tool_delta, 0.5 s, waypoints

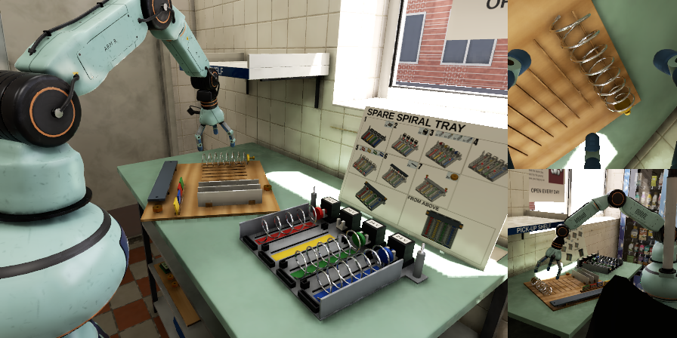R -148 328 1191, 7 95 30, 80 -24 55, 124, tips 0 -70 147, 60 35 147, -61 35 146. Base. Camera 451, 0 35 94, 100 0 0

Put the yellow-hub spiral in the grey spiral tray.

R543512526498498502501t500500500i500500500m500500500 B500500500
